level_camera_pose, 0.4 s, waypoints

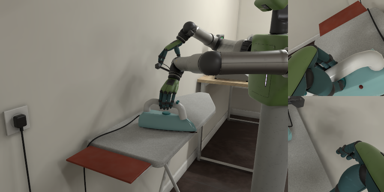R 154 194 1445, 0 100 0, -99 0 -10, 96, tips 15 -12 123, 21 106 124, 4 106 125, -13 107 122, -28 104 102. L 94 363 1171, -12 99 6, 40 0 92, 14, tips 15 -31 125, 21 -60 126, 4 -62 126, -12 -62 122, -27 -67 109. Camera 1356, 0 26 97, 100 0 0
R539548611500600500401500490096t500500500i500500500m500500500r500500500l500500500 L523591543488599506540500592014t500500500i500500500m500500500r500500500l500500500

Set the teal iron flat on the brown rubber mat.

L524591543488599506540500592007t500498500i500502499m500509500r500508500l499500500
